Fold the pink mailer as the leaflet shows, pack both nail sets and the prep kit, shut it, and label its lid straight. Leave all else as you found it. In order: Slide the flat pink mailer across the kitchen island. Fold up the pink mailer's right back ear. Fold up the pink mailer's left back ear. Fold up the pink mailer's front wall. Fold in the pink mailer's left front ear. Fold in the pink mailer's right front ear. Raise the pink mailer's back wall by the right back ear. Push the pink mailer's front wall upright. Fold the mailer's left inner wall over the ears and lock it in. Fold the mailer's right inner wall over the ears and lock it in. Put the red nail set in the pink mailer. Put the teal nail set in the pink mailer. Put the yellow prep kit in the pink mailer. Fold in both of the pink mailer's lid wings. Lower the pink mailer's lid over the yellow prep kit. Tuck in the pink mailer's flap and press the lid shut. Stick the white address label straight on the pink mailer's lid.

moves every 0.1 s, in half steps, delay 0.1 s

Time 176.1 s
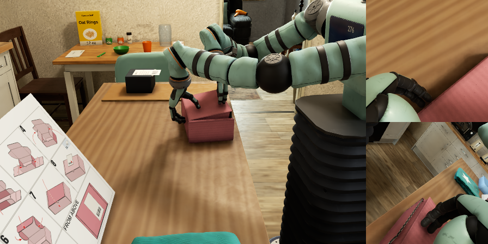C525 R529598507500600500508500400040t513513604i517565605m503566606e567582581 L502602497561575525576435506051t513491604i518428605m504427605e552554440

R504528499 L493476498t500505500i500497500m500499500
R504516499 L497486499m500499500
hold
hold
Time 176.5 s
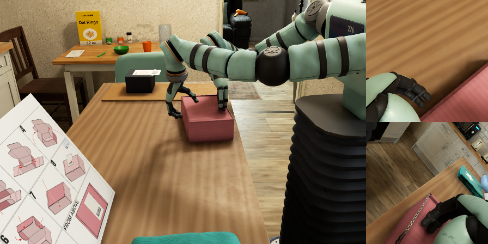C525 R529602507500600500508500400040t513513604i517565605m503566605e569585581 L501600497561575525576435506057t512495604i518426605m503426605e552552442

hold
R502480499m500499500e492496496 L507476462501500502500
R503462503 L513456429501502504500
R510454520 L525462425501510510500
R518456543500502500500 L536474434501518516500
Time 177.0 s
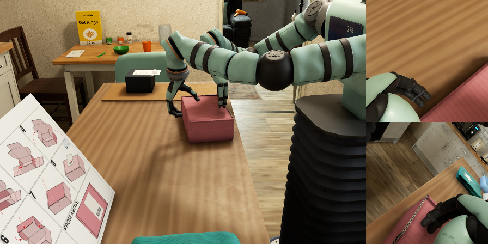C525 R529599508500600500508500400039t513513604i517565605m503565605e567583582 L502595490560576525577437505058t512496604i518426605m503426605e551553432

R522462556500506500500 L545482444502524518500
R523468560500512500500 L549486449502526520500
R520478550498522501500m500501500e532494542 L549488449501526523500
R515486535497528499500e533504531 L549488449501526523500
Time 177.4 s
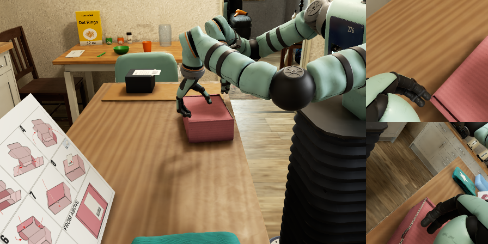C525 R533590519499600500503500400039t513513604i517565605m503565605e571578593 L510592477552584517586449491058t512496604i518426605m503426605e555556411

R513490527497532499500 L548490447502526520500
R512492525500534500500 L548490445502526520500
R514492523500534500500 L550490446503526522500
R514492523498534501500 L551488448503526522500e552524438
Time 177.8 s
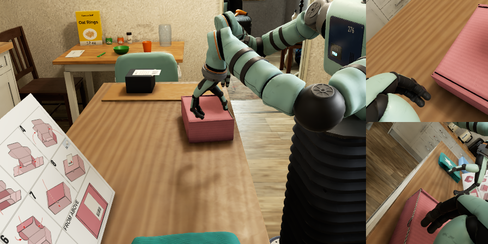C525 R535588526499600498479498402040t513513604i517565605m503566605e579578601 L520590466539592509590465474058t512496604i518426605m503426605e564560395

R514492525498534501500 L549488449501526523500e555524443
R514492525498534501500 L548490447501526523500
R514492525498534501500e533502519 L548492447501526523500
R512494525498532501500e531502518 L548492447501526523500
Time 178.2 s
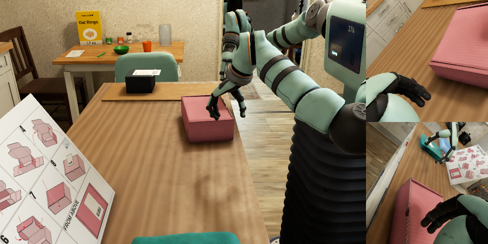C525 R538587532498600497454496411040t513513604i517565605m503566605e586577607 L530588454522597505588482456058t512496604i518426605m503426605e576564381

R510494520498528501500 L549490449502526520500
R509494514500520500500 L549490449502526520500
R505496509500510500500 L546490448501526523500
L543492451500524521500e588512466
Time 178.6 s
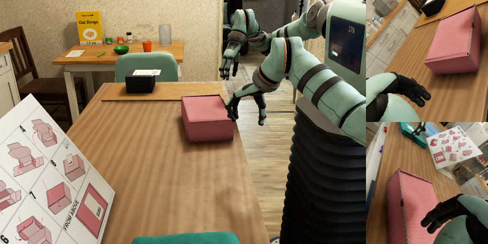C525 R540586536497600496437495423040t513513604i517565605m503566605e592577610 L540587443506600503580497439058t512496604i518426605m503426605e594567369

L528494470500514513500e555510482
L512498490
hold
hold
